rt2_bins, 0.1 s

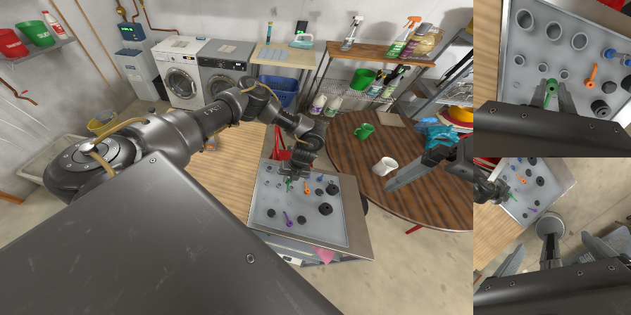R 368 -123 1359, 0 0 -100, 0 -100 0, 110. L 532 107 944, 1 0 -100, 54 -84 0, 23. Base. Head 42 53. Camera 106 49 1591, 45 40 -80, 66 -75 0

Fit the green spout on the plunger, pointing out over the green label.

0 128 128 128 128 128 128 0 128 150 134 128 128 128 215 128 128 128 128 128
